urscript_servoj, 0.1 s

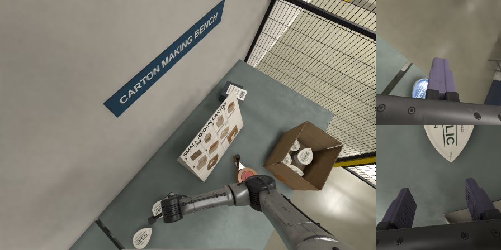R joints 25 9 -101 105 23 -91 152, 136 57 962, 0 0 -100, 77 64 0, 75. L joints -20 12 -125 104 -19 -58 31, -361 -82 1097, -45 -58 -68, -88 14 46, 0. Torso joints 642. Base. Head 0 69. Camera 216 0 1765, 36 0 -93, 0 -100 0
servoj([0.4377, 0.1606, -1.7635, 1.8326, 0.4001, -1.5872, 2.6585]) # right
rq_move(52) # right
servoj([-0.3509, 0.2069, -2.1885, 1.8128, -0.3261, -1.0159, 0.5489]) # left
rq_move(255) # left
set_torso([0.642])
set_base([0.000, 0.000, 0.0000])
set_head([-0.0007, 1.1993])

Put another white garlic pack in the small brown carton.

servoj([0.3835, 0.0021, -1.7746, 1.6491, 0.3762, -1.5671, 2.6801]) # right
rq_move(254) # left
set_base([0.000, 0.000, -0.0002])
